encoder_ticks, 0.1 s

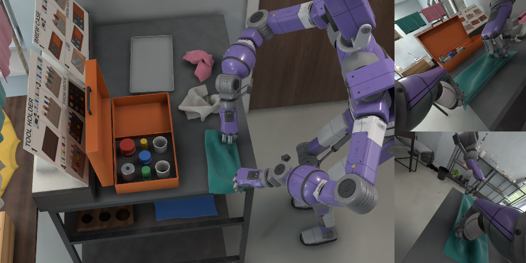R joints 76 31 -76 93 77 -52 -33, 445 9 803, 0 0 -100, 9 100 0, 0, tips 13 41 124, 21 49 125, 5 51 126, -12 47 122. L joints 88 69 -110 117 -7 -28 92, 440 211 803, 16 -15 -97, -92 33 -21, 0, tips 13 -44 124, 22 -48 125, 9 -53 128, -12 -47 122. Torso joints 446. Base. Camera 688 1182 2507, -6 -58 -81, -99 12 -2
2911,2402,1183,3106,2921,1457,1671,0,13,41,124,21,49,125,5,51,126,-12,47,122,3047,2837,801,3376,1965,1728,3095,0,13,-44,124,22,-48,125,9,-53,128,-12,-47,122,446,0,0,2048

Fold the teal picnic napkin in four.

2911,2402,1183,3106,2921,1457,1670,8,15,30,124,21,62,126,4,67,126,-13,65,122,3047,2838,801,3376,1966,1728,3094,5,15,-32,124,21,-64,126,4,-62,125,-13,-65,122,446,0,0,2048
